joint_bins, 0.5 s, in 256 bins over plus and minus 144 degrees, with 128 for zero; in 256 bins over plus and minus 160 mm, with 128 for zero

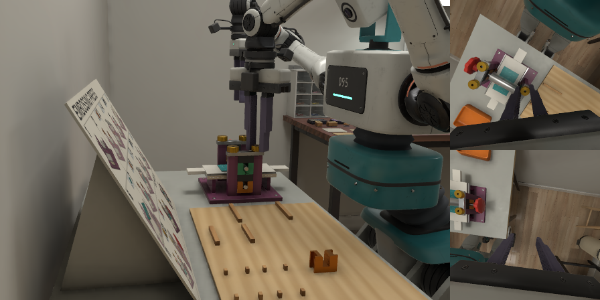R joints 153 70 -119 118 -57 108 -132, 314 -326 991, 0 0 -100, 1 -100 0, 60. L joints 149 8 -127 107 -32 63 103, 351 27 923, -1 0 -100, -64 77 0, 24. Torso joints 219. Base. Camera 602 976 1122, -18 -96 -21, -98 18 2

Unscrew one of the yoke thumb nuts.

128 128 128 128 128 128 128 119 128 128 128 128 127 128 152 77 128 128 128 128
